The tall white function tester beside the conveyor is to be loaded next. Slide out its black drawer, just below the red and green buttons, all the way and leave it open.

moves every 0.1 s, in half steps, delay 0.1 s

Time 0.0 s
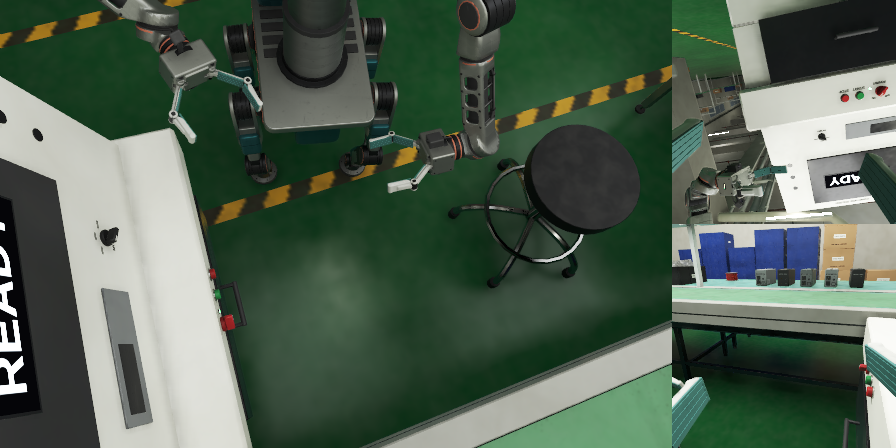C571 R469755386558509419421480442144e369704474 L554811389403507475520461410144e600734446

hold
R502498504 L500504496500502496500
R504494508 L498504490500502488500
R509486520 L495504480501506478500
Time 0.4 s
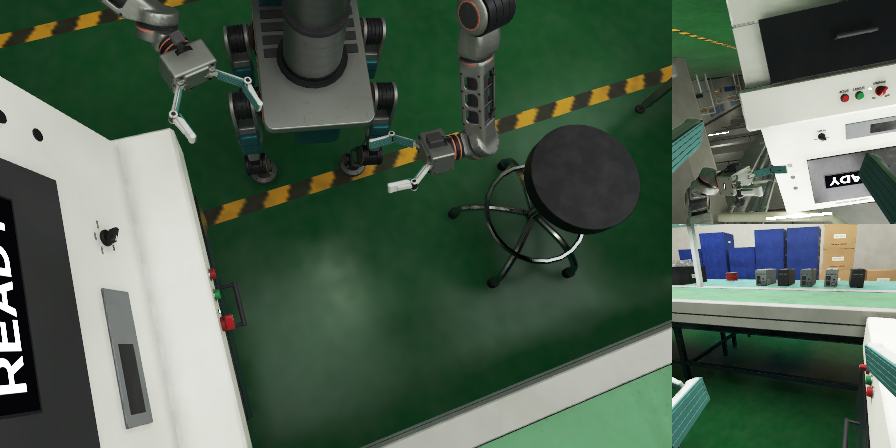C571 R469755386558509419421480442144e369704474 L554811389403508476519461410144e599735447

R513478531 L487502469501508468500e447530568
R520470545 L480500457502510460500
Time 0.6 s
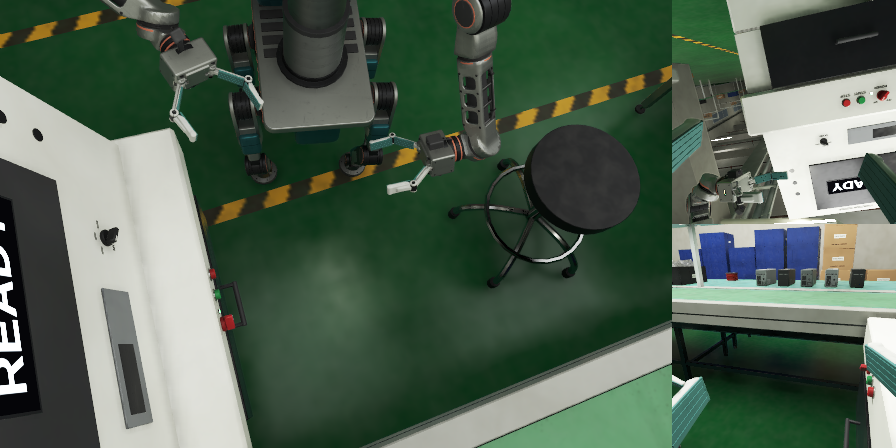C571 R470754387558509419421480442144e369704475 L554812387404514477516460410144e595737452

R526464555 L474502451500512456500
R530458563 L466504445498514456500
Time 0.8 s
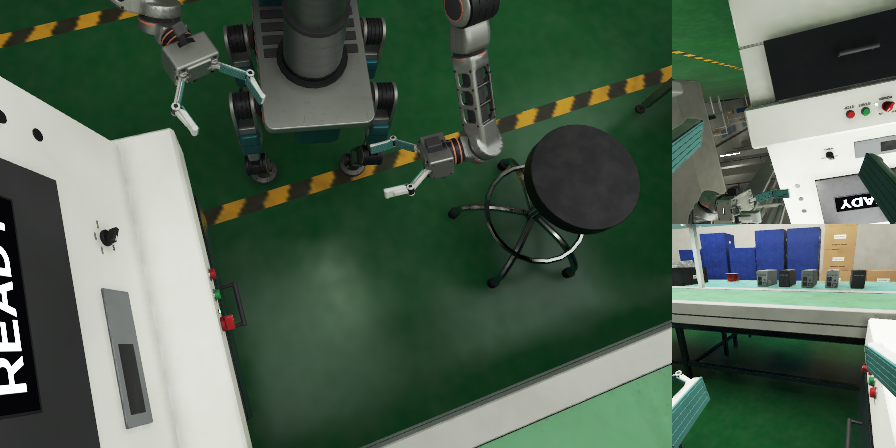C571 R472752390558509419421480442144e369703478 L552812384405524480508459409144e592739455

R531456569 L462506439496514456500
R531454571 L454510434494516456500
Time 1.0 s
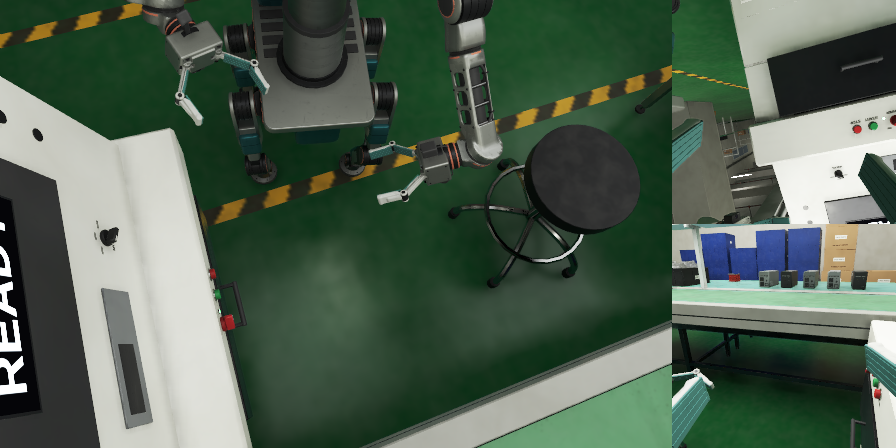C571 R474749395558509419421480442144e369702481 L550812380408535484500458409144e589739455

R531454569 L449510430494518456500
R530456565 L447512432492518460500
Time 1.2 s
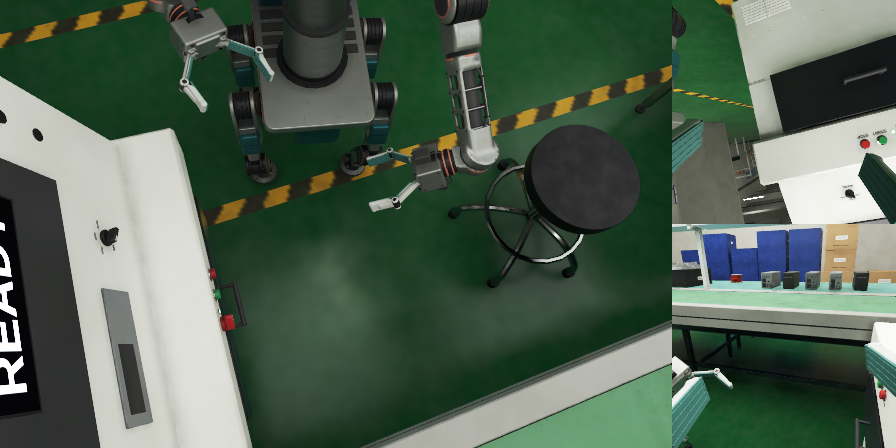C571 R476745401558509419421480442144e369701484 L546813375412545488491458410144e587738452

R526460559 L448510436491516464500
R522468549 L454510446491514472500
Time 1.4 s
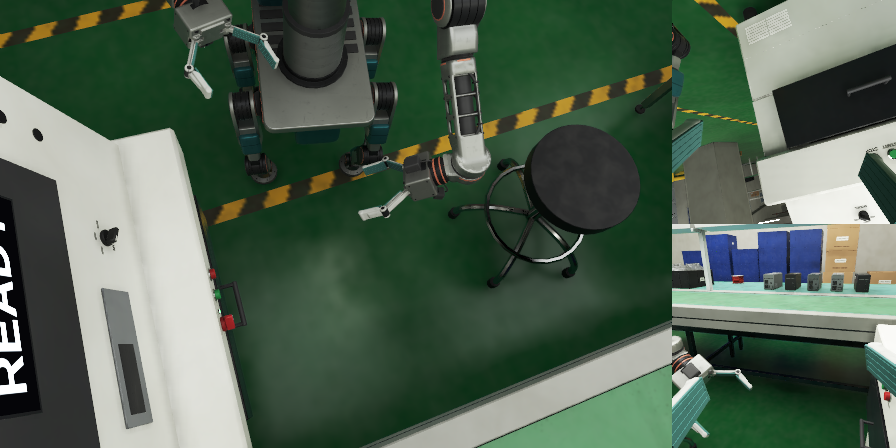C571 R479742406558509419421480442144e369700487 L542814370417554491482457411144e585736447

R517476537 L464508457493512478500
R511484522 L475506471495508486500
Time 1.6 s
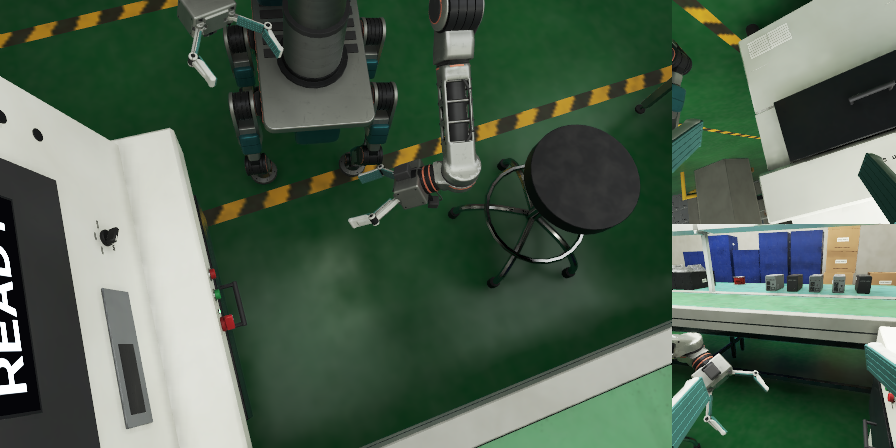C571 R480739410558509419421480442144e370699490 L538814365421560493475457413144e583734443

hold
hold
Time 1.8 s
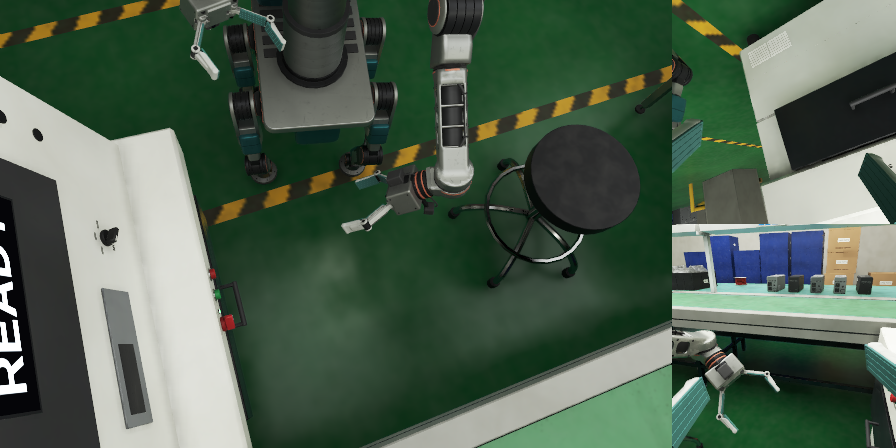C571 R481738412558509419421480442144e370699491 L536815363423563494471457414144e583733441

L498500498500500498500
L498500500
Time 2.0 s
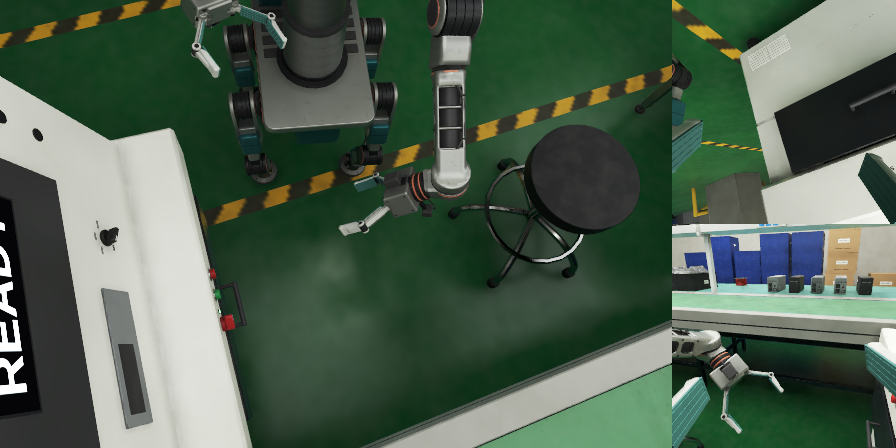C571 R481738412558509419421480442144e370699491 L536815363423564494471457415144e582733441

hold
hold
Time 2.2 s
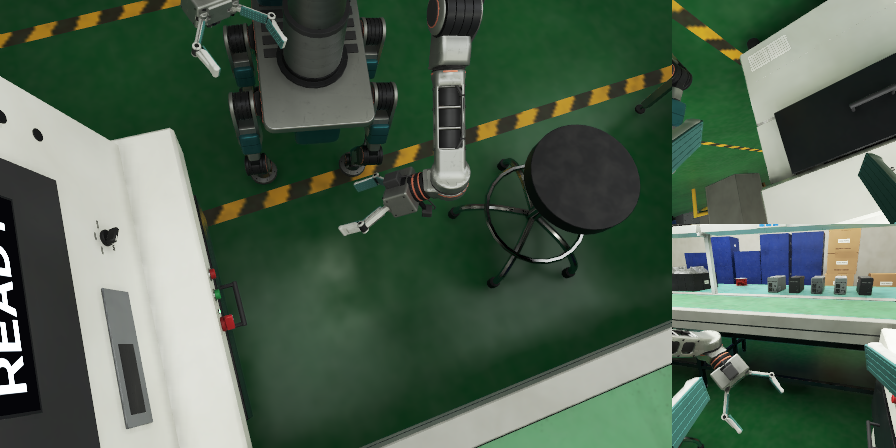C571 R481737412558509419421480442144e370699491 L536815362424564494471457415144e582733441

hold
R500504500
R500508500e500508498 Le498508504
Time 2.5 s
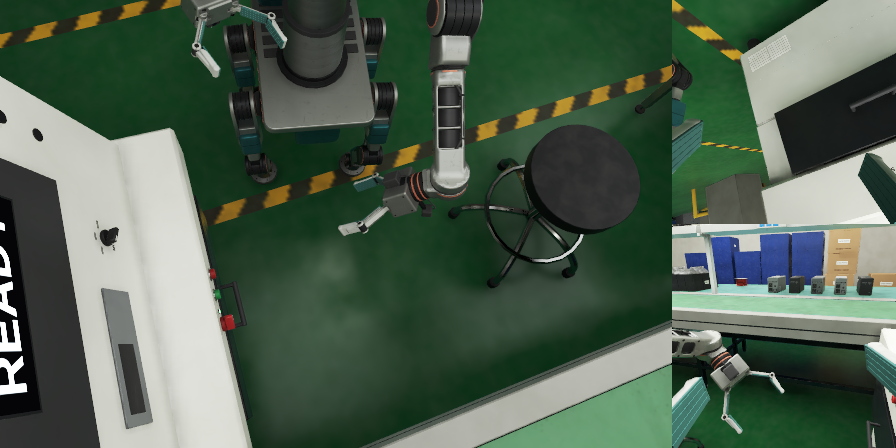C571 R481738412558509419421480442144e370699491 L536815363424564494471457415144e582733441

R500512500e498512494 Le498516508
R500516500e498518492 Le496524512
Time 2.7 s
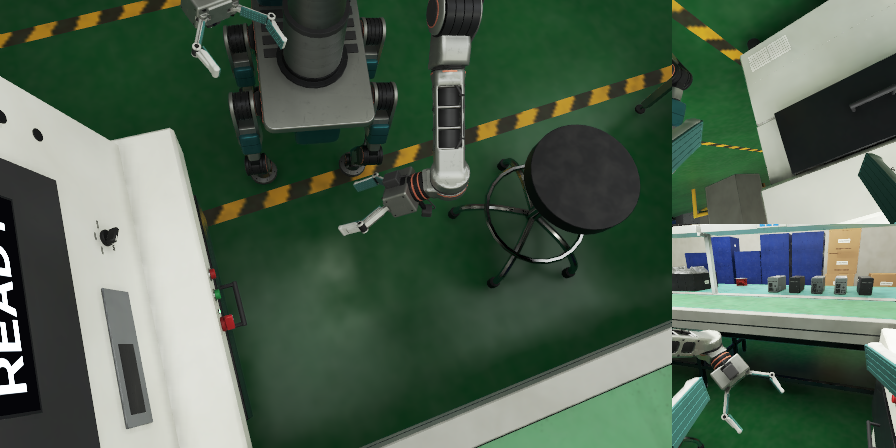C571 R481738412558509419421480442144e370700490 L536815362424564494471457415144e582734441

R500522500e496522492 Le495528514
R500526500e498526492 Le495532516
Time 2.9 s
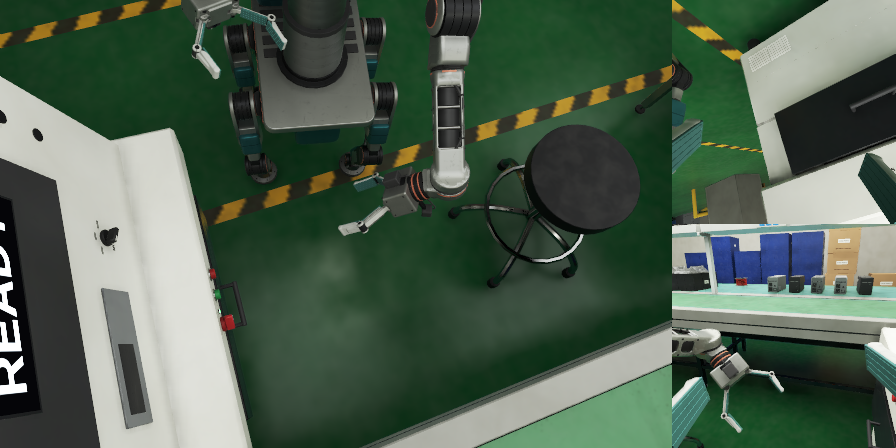C571 R481739412558509419421480442144e369702490 L536815363424564494471457415144e582736442

R500532500e498532492 L500498500e495538516
R500536500e498536492 Le495544518
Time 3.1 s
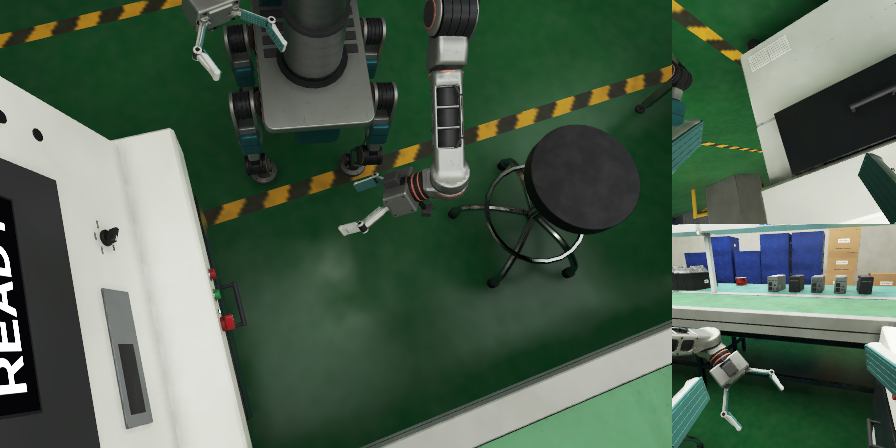C571 R481742412558509419421480442144e369704489 L536815362424564494471457415144e581738444

R500540500e496540492 Le495548518
R500544500e496544492 L498498498e495552518
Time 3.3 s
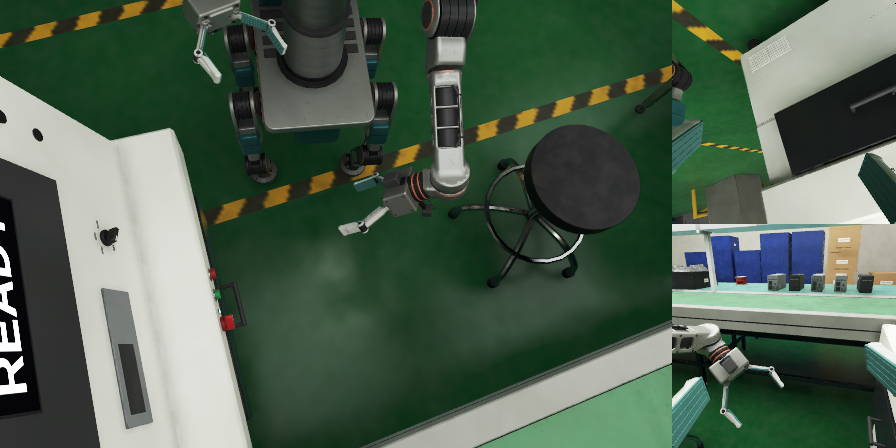C571 R481744412558509419421480442144e369707488 L536815363424564494471457415144e581742445

R500548500e496546492 Le493556518
R500552502e498550492 Le493560518
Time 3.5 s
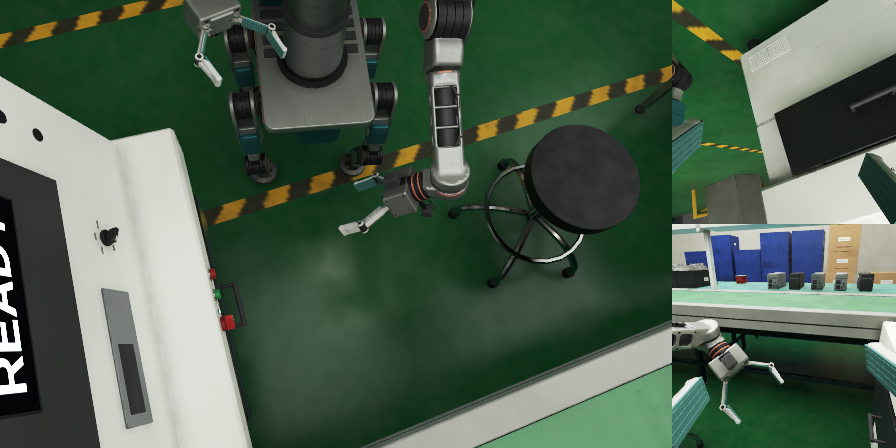C571 R481748412558509419421480442144e369710488 L536815362424564494471457415144e581746447

R500554502e498552492 L500498500e493564516
R500556502e498554492 Le495566514
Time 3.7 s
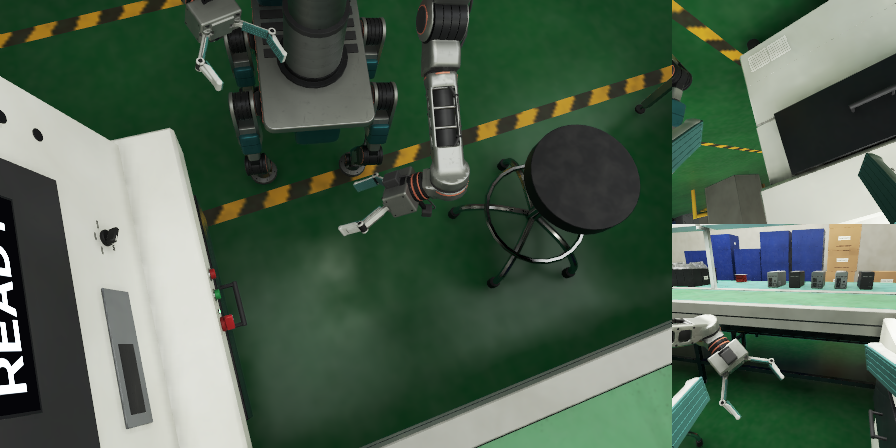C571 R481752412558509419421480442144e369714487 L536815362424565494471457414144e580751448

R500560500e498556490 L500498500e495568514
R500562500e498556490 Le498568510
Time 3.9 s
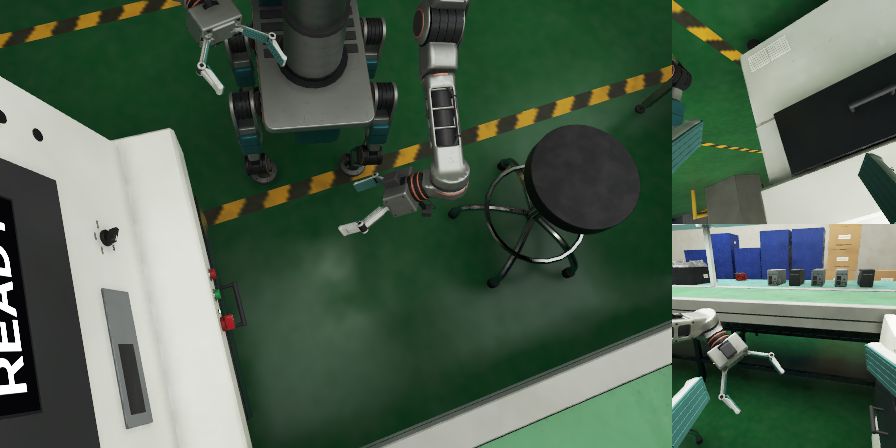C571 R481756412558509419421480442144e369718487 L536814362424565494471457415144e580756449

R500564500502500500500e498556488 Le498568508
R500566500e500556488 Le498568506
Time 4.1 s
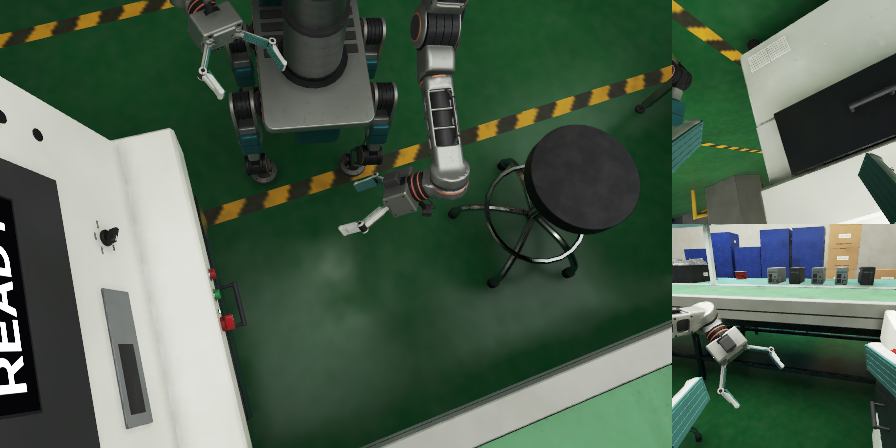C571 R481761412558509419421480442144e369723486 L536814362424565494471457414144e579761450

R500566502e500556488 Le500568504
R500568502e500556488 Le502568502
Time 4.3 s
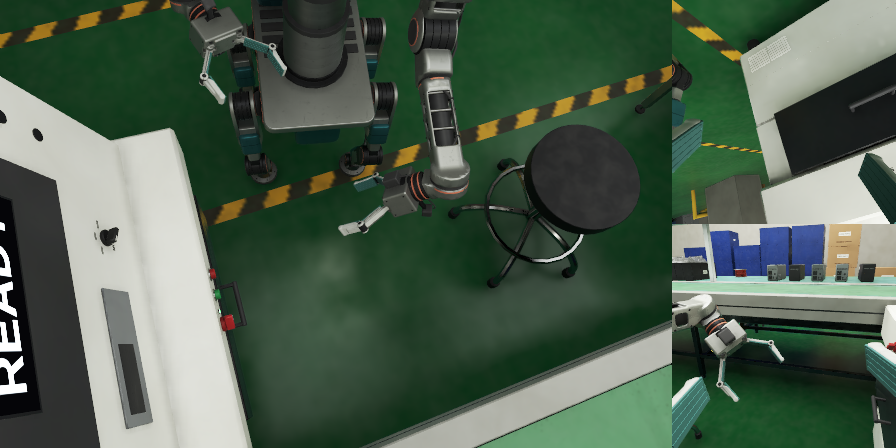C571 R481766412558509419421481442144e369727485 L536814362424565494471457414144e579767451

R500566502e501554486 L500498500e504568500
R500564500e501554486 Le504568498
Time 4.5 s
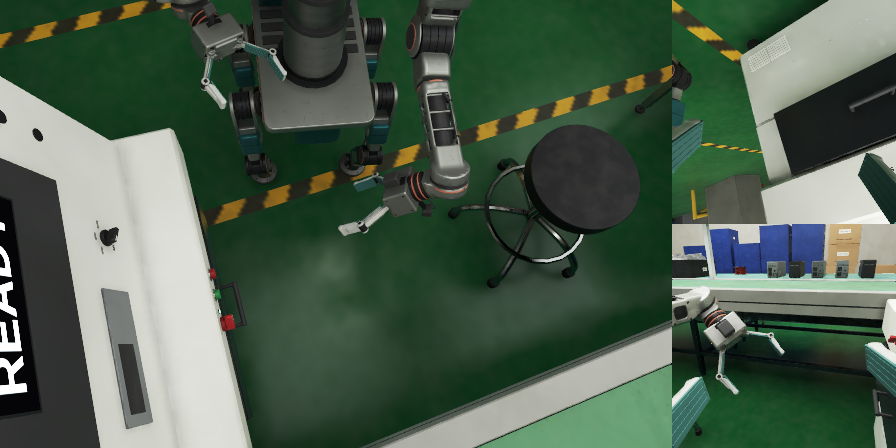C571 R481771412558509419421481441144e369731484 L536814362424565494471457414144e579772451

R500562500e501552486 Le506568496
R500560502502500500500e501550486 Le506568494
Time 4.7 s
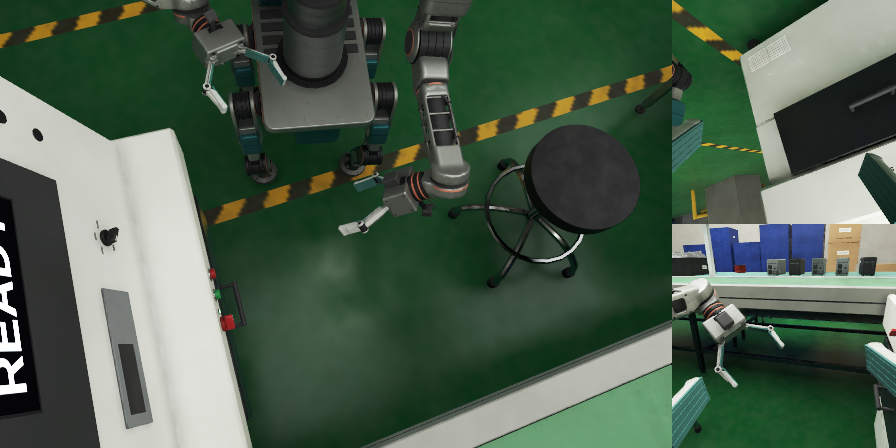C571 R481776412558509419421481441144e369736483 L536814362424565493471457414144e580777451

R500560500e501548484 Le510568492
R500558500e501548482 Le512568490
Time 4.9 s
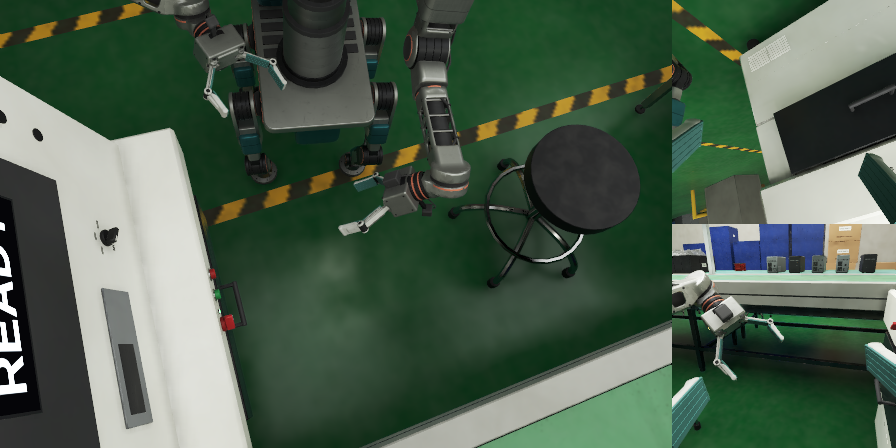C571 R481781413558510419421481441144e369739482 L536814362424565493471457414144e580782450

R500558500e501548482 L500502500e514568489
R500556500e501546482 Le517568487
